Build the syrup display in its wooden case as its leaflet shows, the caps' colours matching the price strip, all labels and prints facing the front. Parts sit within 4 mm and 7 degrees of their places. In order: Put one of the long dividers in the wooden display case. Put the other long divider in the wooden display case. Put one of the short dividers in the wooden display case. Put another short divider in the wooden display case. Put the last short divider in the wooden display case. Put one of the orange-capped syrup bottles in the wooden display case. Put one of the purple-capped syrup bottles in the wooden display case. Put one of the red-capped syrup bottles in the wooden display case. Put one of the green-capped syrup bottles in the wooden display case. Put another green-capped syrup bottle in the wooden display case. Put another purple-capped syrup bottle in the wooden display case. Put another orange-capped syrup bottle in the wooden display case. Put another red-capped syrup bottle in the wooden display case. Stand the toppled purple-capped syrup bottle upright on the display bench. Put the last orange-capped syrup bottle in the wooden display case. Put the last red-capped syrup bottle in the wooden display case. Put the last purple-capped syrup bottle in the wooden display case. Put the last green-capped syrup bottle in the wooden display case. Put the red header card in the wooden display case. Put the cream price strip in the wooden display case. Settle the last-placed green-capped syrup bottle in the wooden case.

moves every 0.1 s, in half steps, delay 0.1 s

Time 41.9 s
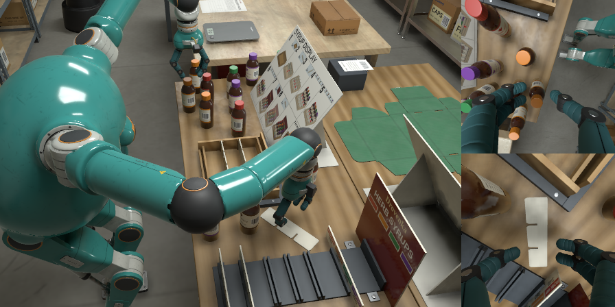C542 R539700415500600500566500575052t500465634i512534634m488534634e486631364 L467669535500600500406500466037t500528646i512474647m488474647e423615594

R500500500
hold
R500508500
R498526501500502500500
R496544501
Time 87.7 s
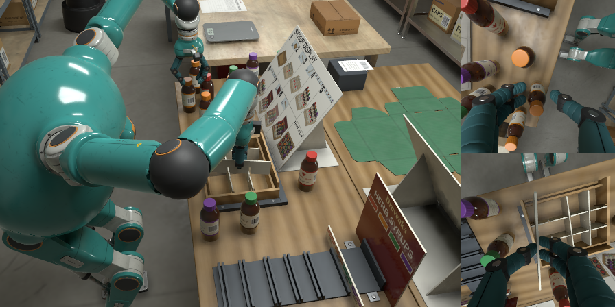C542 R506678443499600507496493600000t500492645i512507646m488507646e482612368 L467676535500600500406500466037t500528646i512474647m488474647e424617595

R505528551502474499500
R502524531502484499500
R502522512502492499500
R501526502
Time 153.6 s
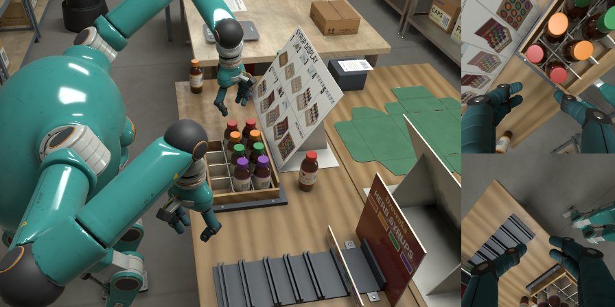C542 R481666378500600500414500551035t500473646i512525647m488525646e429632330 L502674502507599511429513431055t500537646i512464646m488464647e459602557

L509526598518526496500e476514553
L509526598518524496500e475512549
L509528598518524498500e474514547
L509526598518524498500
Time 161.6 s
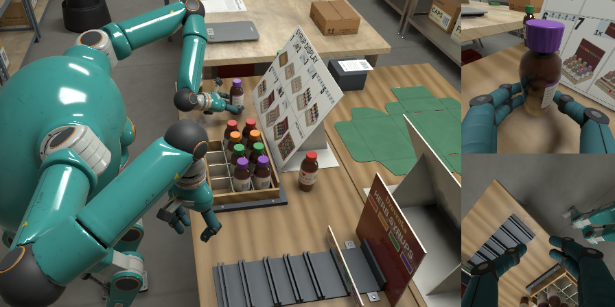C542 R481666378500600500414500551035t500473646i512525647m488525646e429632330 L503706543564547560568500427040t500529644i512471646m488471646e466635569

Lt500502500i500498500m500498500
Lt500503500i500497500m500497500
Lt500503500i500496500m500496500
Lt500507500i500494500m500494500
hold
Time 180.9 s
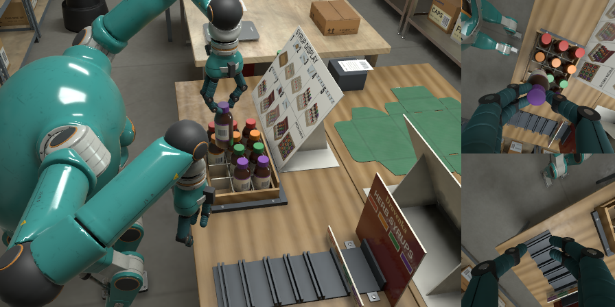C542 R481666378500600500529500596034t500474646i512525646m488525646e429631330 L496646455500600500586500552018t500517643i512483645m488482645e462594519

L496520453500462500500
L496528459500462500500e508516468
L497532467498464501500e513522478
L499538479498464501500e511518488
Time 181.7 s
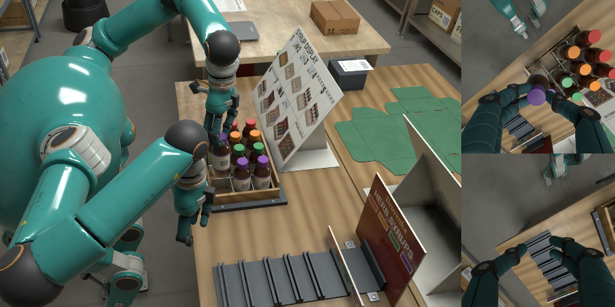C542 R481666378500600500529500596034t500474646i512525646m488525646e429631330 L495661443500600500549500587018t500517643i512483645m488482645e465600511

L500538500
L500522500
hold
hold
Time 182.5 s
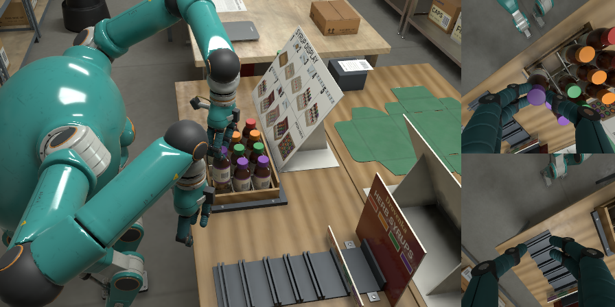C542 R481666378500600500529500596034t500474646i512525646m488525646e429631330 L496671444499600497548503588018t500517643i512483645m488482645e468604514

L499550498
L499532498
L500516500
hold
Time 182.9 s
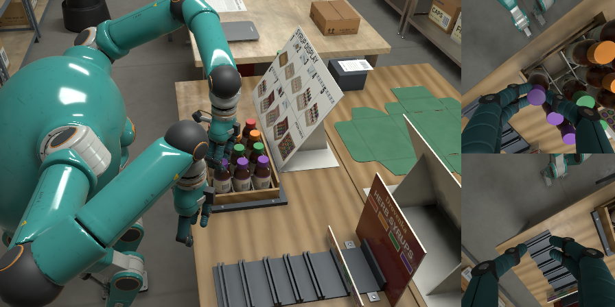C542 R481666378500600500529500596034t500474646i512525646m488525646e429631330 L496680444498600497548503588018t500517643i512483645m488482645e470607513

hold
hold
R514496504500506500500t500506500i500492500m500493500 L500500500t500486494i500513495m500513495
R531492508499514498500i500490500m500489500 L500502500t500500501i500501500m500501500
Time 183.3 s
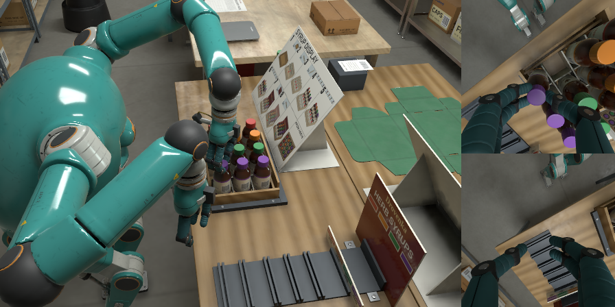C542 R482666378500600500529500596034t500474646i512525646m488525646e429631330 L496681444499600497548503588018t500517643i512483645m488482645e470608513

R554488515499524498500t500506500i500495500 Lt500501500i500499500m500499500
R572484519501532497500t500506500i500495500m500496500 L501500502t500502500i500497500m500497500
R585482523501536497500t500505498i500497499m500499499 L501486502t500503500i500497500m500497500
R586480522501538497500t500513495i500489497m500492497 L501470502t500503500
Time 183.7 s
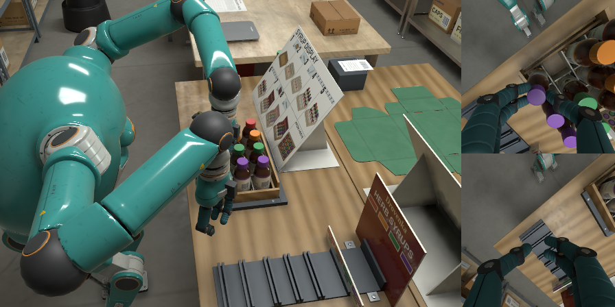C542 R497663382501600500550499586016t500483645i512516646m488516646e442625334 L496680444499600497548503588025t500521644i512480646m488479646e470607513

R586480522501538496500t500504499i500497500m500498500 L500460513t500501500i500498500m500498500
R586478522502538495500t500508497i500494498m500493498 L501462532500502500500t500502500i500497500m500498500
R586480522503538497500t500494503i500504502m500503502 L505474562500506500500t500503500i500496500m500497500
R585480523501536497500e560476543 L508488588500508500500t500504501
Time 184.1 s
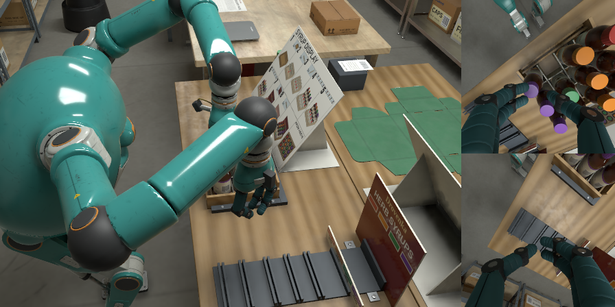C542 R513659386503600501571497571003t500491642i512510645m488510645e454621340 L496673448499600497549503587029t500523644i512477646m488477646e469604517

R585480525501536496500 L509496603502510499500i500497501m500498501
R587478524502538495500 L510496607502510499500t500503501
R586482520503538497500i500501500 L510498605500510500500
R586482520503538497500 L510500605500510500500
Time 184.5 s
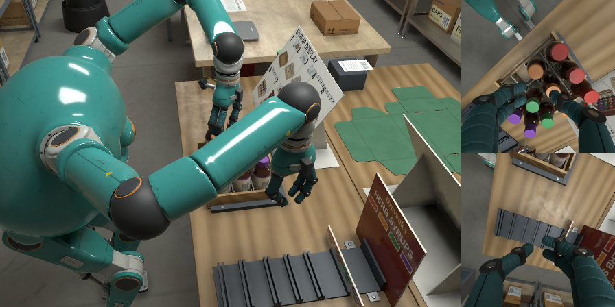C542 R535654391505600502589495545013t500484646i512515647m488514647e470616353 L498672473499600497556503583036t500527645i512474647m488474647e466603541

R582480522501536496500 L510500605502508499500
R578480521501534496500e549484565 L510500605503508501500
R561486517501526497500 L510500605502510499500
R540490511501518497500 L510500605502510499500e462508573
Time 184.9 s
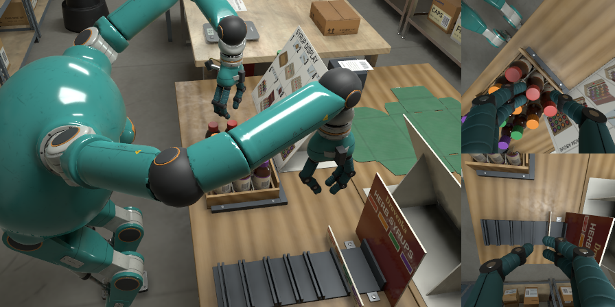C542 R550650395507600501597493524014t500484646i512515647m488514647e479614364 L500672494499600498560503580037t500527645i512474647m488474647e461604555

R518496504 L510500605502510499500e458508568
R504498501501502497500 L509498603502510499500
L509500603500510500500
L510500605500508500500
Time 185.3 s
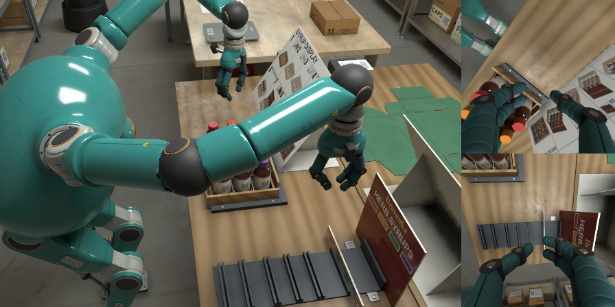C542 R553650396508600502598492518014t500484646i512515647m488514647e482613369 L502672519499600498567502574037t500527645i512474647m488474647e450608574

L510500607502508499500
L510500605502510499500
L510500605502510499500e460514537
L510498605502510499500e463512532
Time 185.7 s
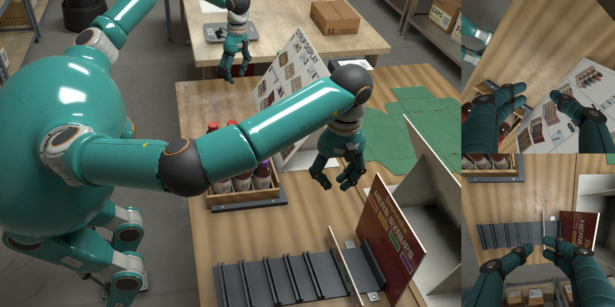C542 R553650396508600502598492518014t500484646i512515647m488514647e482614369 L503672542499600498572502569037t500527645i512474647m488474647e441612584

L510498605502510499500e466514529
L510500605502508499500e471514525
L510502605502508499500e476516521
L511500604501510497500e478510516
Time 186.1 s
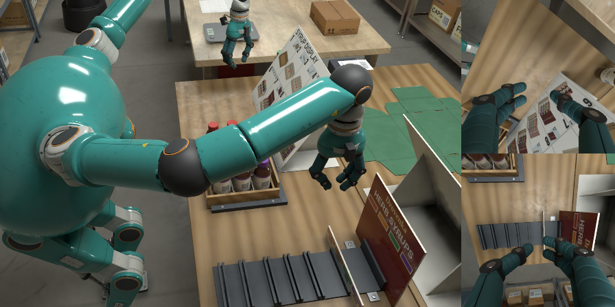C542 R553650396508600502598492518014t500484646i512515647m488514647e482613368 L505672565499600499577501564037t500527645i512474647m488474647e435615590

L510500605502510499500
L510498605502510499500
L510502605502510499500
L511502604501508497500
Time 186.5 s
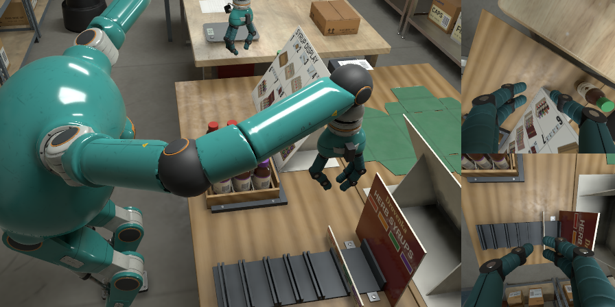C542 R553650396508600502598492518014t500484646i512515647m488514647e482614368 L506672586499600499581501559037t500527645i512474647m488474647e433617592

L511500602501508497500
L509500597502510499500
L507500574502508499500
L506500547502504499500
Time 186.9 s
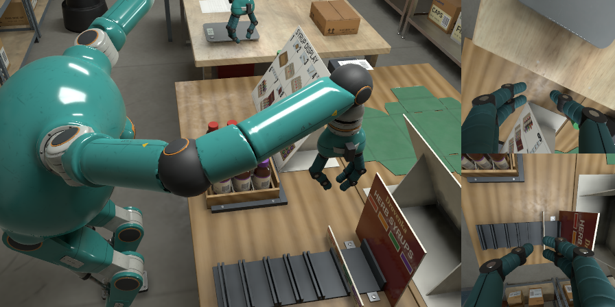C542 R553650396508600502598492518014t500484646i512515647m488514647e482614369 L508672608500600499585501553037t500527645i512474647m488474647e436621591

L504500522
hold
L500500500
hold
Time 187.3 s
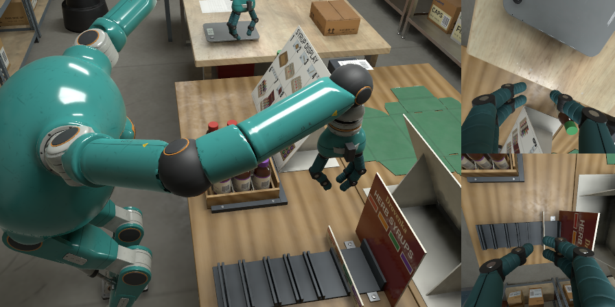C542 R553650396508600502598492518014t500484646i512515647m488514647e482614369 L508672611500600500585500553037t500527645i512474647m488474647e437621591

B501500500
B509498500
B523495500
B538492499
B549490499
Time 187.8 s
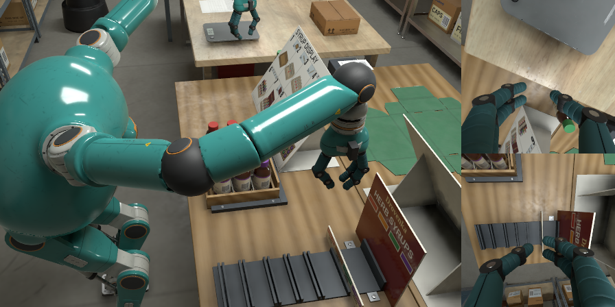C542 R556649396509600502598491518014t500484646i512515647m488514647e487613368 L511671611501600500585499553037t500527645i512474647m488474647e441621591

B552490499
B547491500
B536493500
B521495500
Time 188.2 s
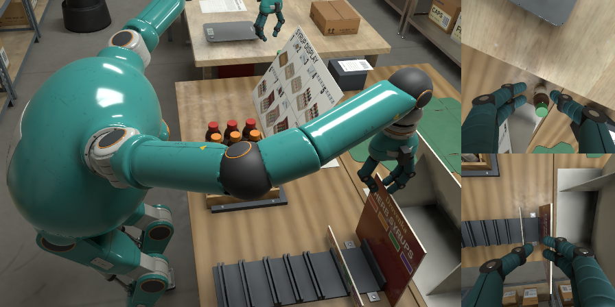C542 R580650395508600502598492518014t500484646i512515647m488514647e508614368 L535672610500600500585500552037t500527645i512474647m488474647e463621590

hold
hold
hold
hold
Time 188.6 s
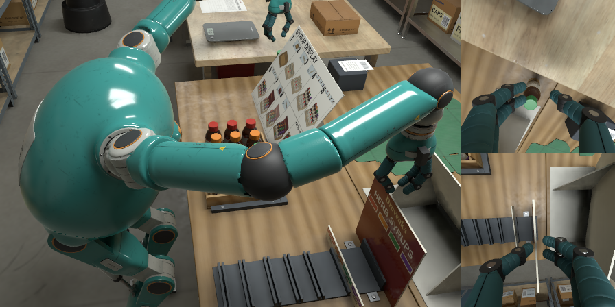C542 R584650395508600502598492518014t500484646i512515647m488514647e513613367 L540672610500600500585500552037t500527645i512474647m488474647e468621590

hold
hold
hold
hold
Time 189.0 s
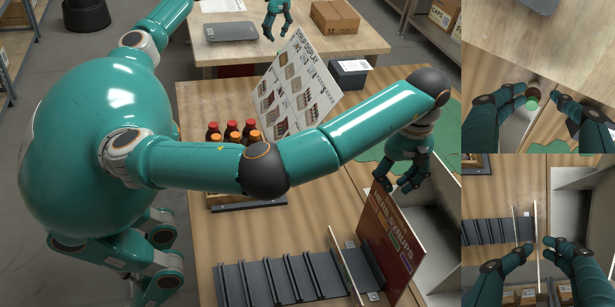C542 R584650395508600502598492518014t500484646i512515647m488514647e513614367 L540672610500600500585500552037t500527645i512474647m488474647e468621590

hold
L505508485
L511518466
L516530450
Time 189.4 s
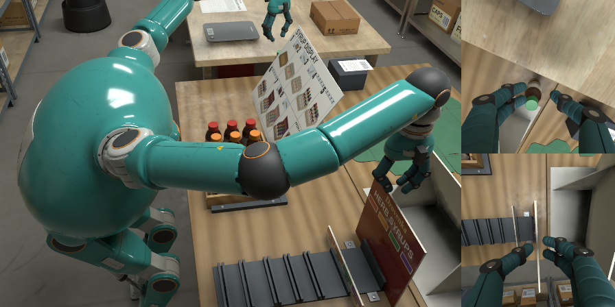C542 R584650395508600502598492518014t500484646i512515647m488514647e513614367 L540673609500600500585500552037t500527645i512474647m488474647e469621590

L518540443
L513538459
L507530483t500496500i500505500m500505500
L501520497t500488500i500512500m500512500
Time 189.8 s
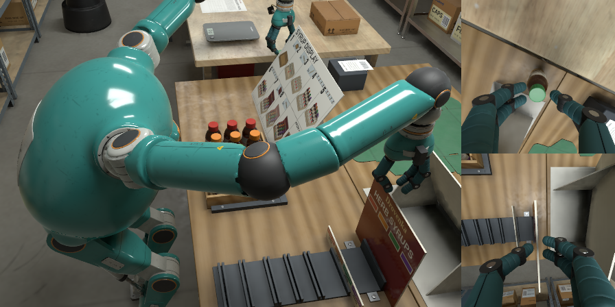C542 R584650395508600502598492518014t500484646i512515647m488514647e513614367 L544681599500600501585500552036t500527645i512474647m488474647e470623590

L500514500t500491500i500508500m500508500
L500506500t500491498i500507498m500508498
Lt500481491i500514494m500516493
Lt500470483i500522489m500525488
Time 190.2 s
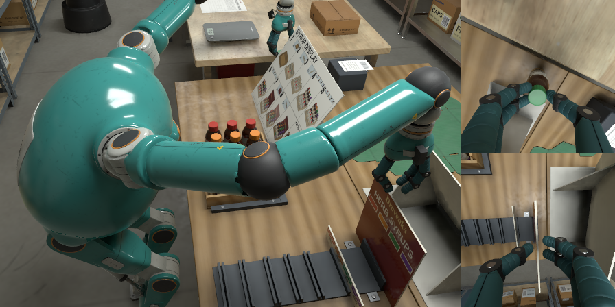C542 R584650395508600502598492518014t500484646i512515647m488514647e513613367 L544683598500600500585500552021t500520646i512482647m488481647e470624590

Lt500475487i500518492m500521491
L500498500t500480490i500514494m500518492
L497484499i500514495
L495464498
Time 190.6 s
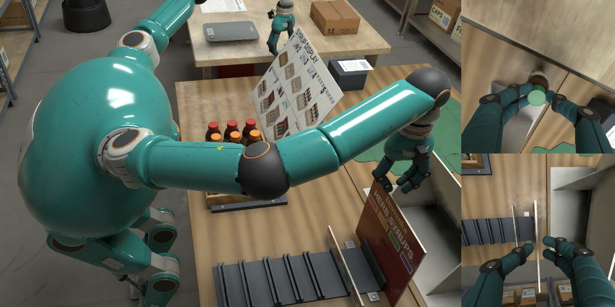C542 R584650395508600502598492518014t500484646i512515647m488514647e513614367 L544683598500600500585500552018t500518644i512484645m488482646e470624590

L481434490500498500500t500477488i500517493m500521491
L467414480500496500500t500474487i500519492m500524490
L451408471500494500500t500471484i500522490m500526488
L440414464501494502500
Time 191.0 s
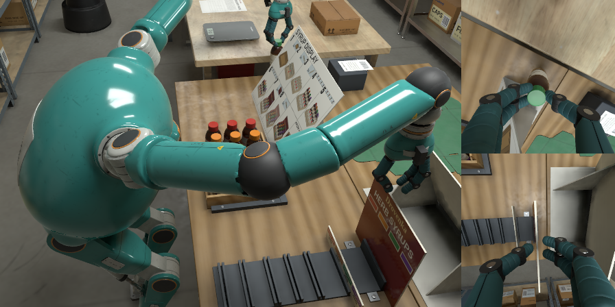C542 R584650395508600502598492518014t500484646i512515647m488514647e513614367 L539669595500600500584500554018t500518644i512484645m488481646e466620591

L436422453501492502500e450472509
L435432442500492500500
L435448432500492500500
L436462421499492503500
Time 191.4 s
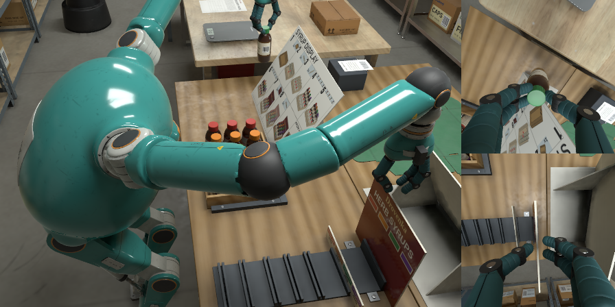C542 R584650395508600502598492518014t500484646i512515647m488514647e513614367 L526653584501600501581499559018t500517644i512484645m488481646e455615593

L440472413499490503500
L446478407499490503500
L451482403499492503500
L456486399499494503500
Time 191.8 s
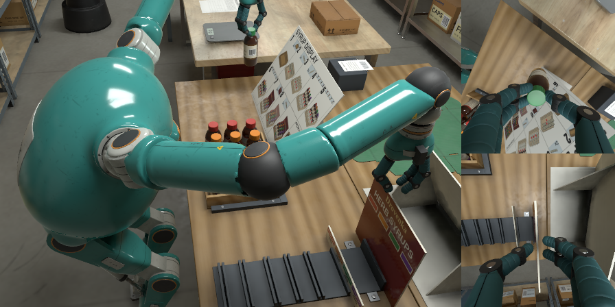C542 R584650395508600502598492518014t500484646i512515647m488514647e513614367 L512647562501600501576499565018t500517644i512484645m488481646e450612594

L461488397498492501500e512474485
L464490394498492501500e520468478
L468490392499494503500
L471492394499494503500
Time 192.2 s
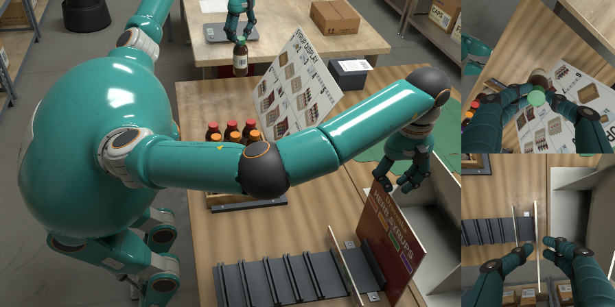C542 R584650395508600502598492518014t500484646i512515647m488514647e513613367 L506645543501600501573499568018t500517644i512484645m488481646e452608591

L476490392498494501500e549472464
L478492391498494501500
L479492393498494501500e560474449
L479492393498494501500
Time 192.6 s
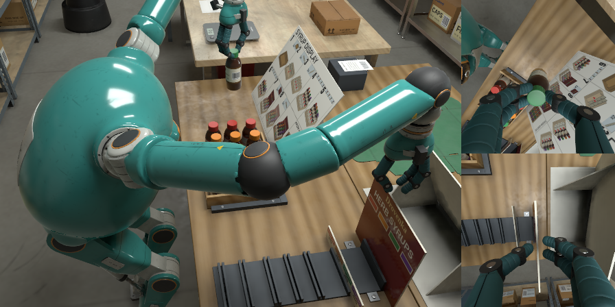C542 R584650395508600501598492518014t500484646i512515647m488514647e513613367 L501643520500600501570499572018t500517644i512484645m488481646e462601583

L483494392
L485494393498496501500e559476426
L487498392498494501500e560482419
L489500391498494501500
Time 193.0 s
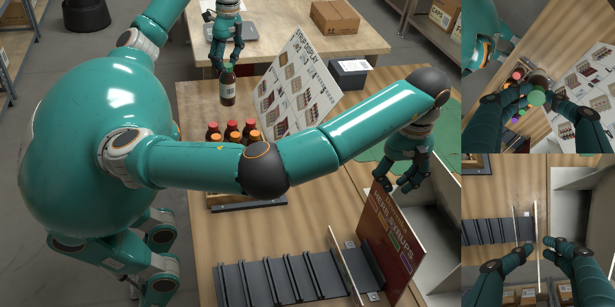C542 R584650395508600501598492518014t500484646i512515647m488514647e513614367 L497642493500600501567499575018t500517644i512484645m488481646e478594564

L489500391498496501500e552488407
L490502393498496501500t500472485m500527487e547494405
L492508393498496501500
L491516397500496500500
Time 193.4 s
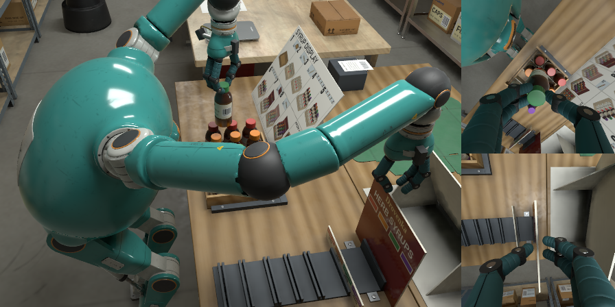C542 R584650395508600501598492518014t500484646i512515647m488514647e513614367 L495642472500600500564500577018t500517644i512484645m488481646e486592548

L493546422500496500500
L497576450
L499590479
L501584496
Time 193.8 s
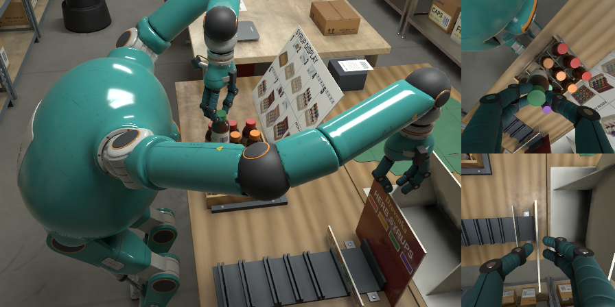C542 R584650395508600502598492518014t500484646i512515647m488514647e513614367 L494654457500600501563499578018t500517644i512484645m488481646e492593531

L501566502
L498544501
L500520500
L500506500
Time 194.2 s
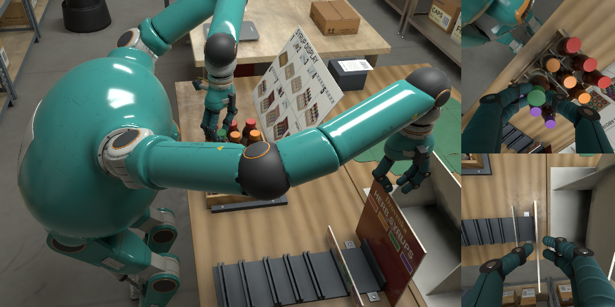C542 R584650395508600502598492518014t500484646i512515647m488514647e513614368 L494667457500600501563500578018t500517644i512484645m488481646e496598530

hold
hold
R502508489 L496500499496500501500t500477489i500517493m500522490
R505516477 L492504496494500502500t500482492i500514495m500519492
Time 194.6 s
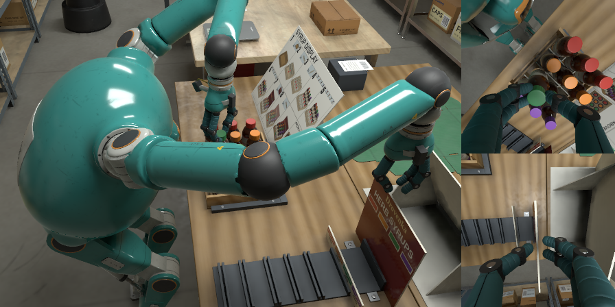C542 R584650395508600502598492518014t500484646i512515647m488514647e513614367 L494667457500600500563500578018t500517644i512484645m488481646e496598530

R506528464 L494508496494500502500t500484494i500511496m500517494
R507538459500502500500t500505500i500495500m500496500 L497512499t500486495i500510497m500515495
R504540471m500495500 L500518500t500487495i500508497m500514495
R503532490t500505500i500494500m500495500 L500526500t500488496
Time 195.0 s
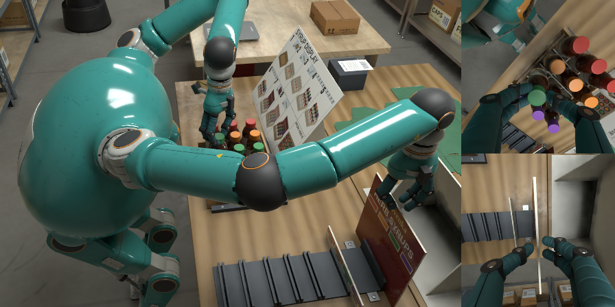C542 R586657387508600502598492517010t500486646i512513647m488513647e512616364 L493670457499600497563503578019t500518645i512484646m488481646e497600532

R501518497t500505500i500494500m500495500 L500540500t500489496i500507498m500513495
R500506500t500505500i500494500m500495500 L500548500i500506498m500512495
Rt500501500i500499500m500495500 L500538500t500489496
Rt500505497i500496497m500497498 L500524500t500490496
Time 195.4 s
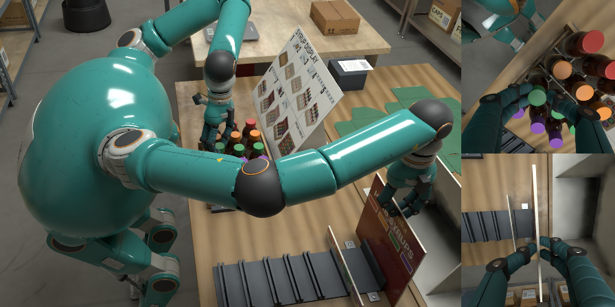C542 R586660387508600502598492517001t500490646i512508648m488508647e512618363 L493679456499600497563503578019t500519645i512483646m488482646e499603531

Rt500510495i500492496m500494496 L500512500m500511496
Rt500514493i500490495m500491495 Li500505498
hold
hold
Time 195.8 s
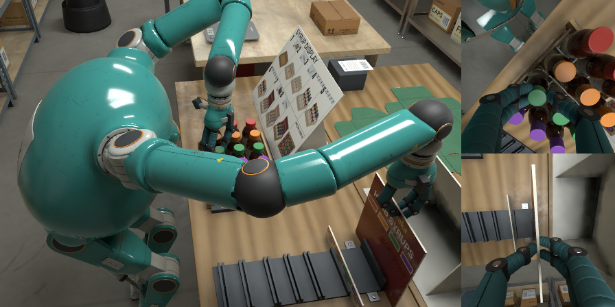C542 R586660387508600501598492517000t500492645i512508646m488508646e512618363 L493681456499600497563503578019t500519645i512483646m488481646e500604530

R500482500 L500504500t500495498i500503499m500506498
R500462500 Lt500501500i500501500m500501500
R499434503 L501504502t500502500i500499500m500499500
R494416508e502462531 L501502502t500503500i500497500m500497500
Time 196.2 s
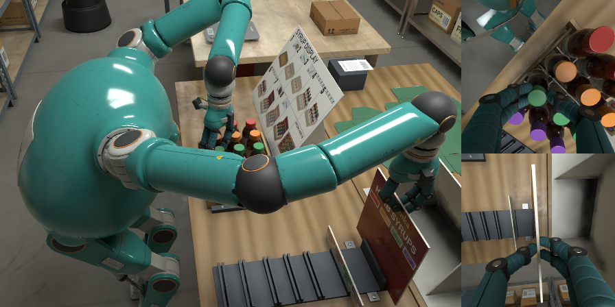C542 R586655387508600502598492517000t500492645i512508646m488508646e512617364 L493681456499600497563503578021t500520645i512483646m488481646e500605530

R477422531 L501488502t500503500i500496500m500496500
R460444555498500501500 L499468503t500503500i500496500m500496500
R448462574 L498444511i500497500
R441470585498500501500 L497434527
